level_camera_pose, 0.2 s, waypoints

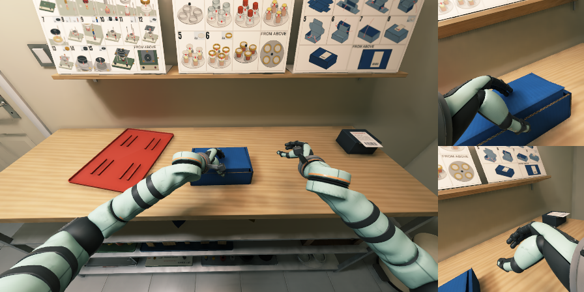R 221 354 408, -51 50 71, 77 -10 63, 32, tips 13 17 104, 17 62 105, 4 61 105. L 11 430 408, 50 85 18, 3 19 -98, 67, tips 12 0 105, 18 -79 105, 3 -79 105. Base. Head 0 33. Camera 525, 0 64 77, 100 0 0
R555589352449550571577490563032t500500500i500500500m500500500 L503608352550585518503519402067t500500500i500500500m500500500 B500500500 E500500

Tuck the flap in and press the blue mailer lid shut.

R555589352450550571577490562033 L503609351550586508503507400072t500504500i500498500m500499501 E501500
